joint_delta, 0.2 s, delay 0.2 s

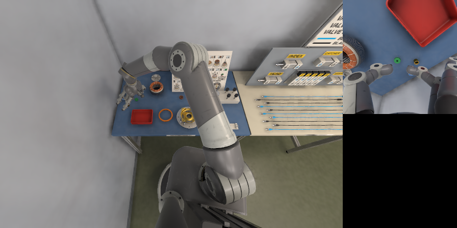R joints -30 59 34 81 -55 50 -81, 493 538 89, 10 14 -99, -82 58 0, 31, tips 0 -28 158, 30 122 159, 0 26 160, -30 125 157. Torso joints 872. Base. Camera 3 171 872, 46 10 -88, 21 -98 0

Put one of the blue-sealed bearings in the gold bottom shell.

R501575563385479568180501t500500500i500503497m500500500r500500500
